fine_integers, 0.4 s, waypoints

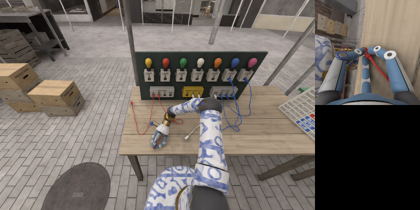R 390 167 13, -69 47 -55, 45 -31 -84, 13, tips 0 -15 147, 13 2 146, -15 2 146. Base. Head 0 46. Camera 20 151 774, 70 0 -72, 0 -100 0
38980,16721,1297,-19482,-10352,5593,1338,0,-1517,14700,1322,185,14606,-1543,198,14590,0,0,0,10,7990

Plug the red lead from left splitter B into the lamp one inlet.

38850,16715,1789,-19503,-10349,5600,0,0,-740,14443,759,391,14435,-736,390,14443,5,2,0,15,7989
